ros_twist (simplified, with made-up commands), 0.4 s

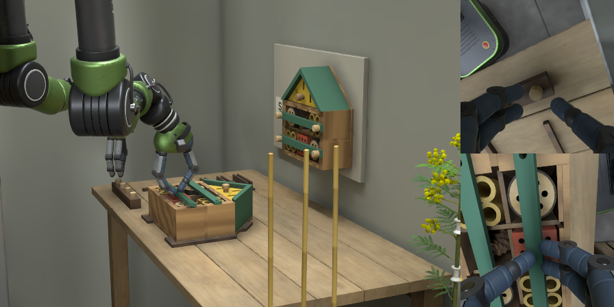R 388 67 99, 4 -1 -100, -98 18 -4, 4, tips 0 -11 143, 12 10 144, -12 10 145. L 414 437 63, -6 -7 -100, 65 76 -9, 27, tips 0 23 145, 12 -22 147, -12 -22 147. Base. Camera -424 -1413 555, 53 82 -22, 84 -55 -1

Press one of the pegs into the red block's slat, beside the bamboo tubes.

right_twist: {linear: {x: 0.000, y: -0.001, z: 0.001}, angular: {x: 0.00, y: 0.00, z: 0.00}}
right_gripper: {position: 0.009}
right_thumb: {thumb_x: 0.000, thumb_y: -0.080, thumb_z: 0.050}
right_index: {index_x: 0.000, index_y: 0.046, index_z: 0.017}
right_middle: {middle_x: 0.000, middle_y: 0.049, middle_z: 0.017}
left_twist: {linear: {x: 0.000, y: 0.002, z: -0.049}, angular: {x: 0.00, y: 0.00, z: 0.00}}
left_gripper: {position: 0.013}
left_thumb: {thumb_x: 0.000, thumb_y: -0.022, thumb_z: 0.000}
left_index: {index_x: 0.000, index_y: 0.019, index_z: 0.000}
left_middle: {middle_x: 0.000, middle_y: 0.021, middle_z: -0.001}
cmd_vel: {linear: {x: 0.000, y: 0.000}, angular: {z: 0.000}}
